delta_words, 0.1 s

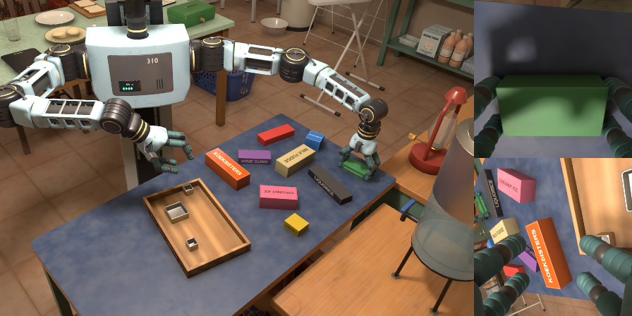R -118 747 928, 69 71 16, -69 70 -16, 43, tips 19 -30 131, 19 30 131, -19 30 131, -19 -30 131. L 445 895 1103, 0 100 0, 73 0 -68, 81, tips 19 48 131, 19 -50 131, -19 -50 131, -19 50 131. Base. Camera 913, 3 62 78, 100 -5 0

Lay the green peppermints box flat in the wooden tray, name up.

R right 0 open 1t500499500i500500500m500500500r500500500 L right 0 close 20t500485500i500522500m500522500r500478500 B500500500
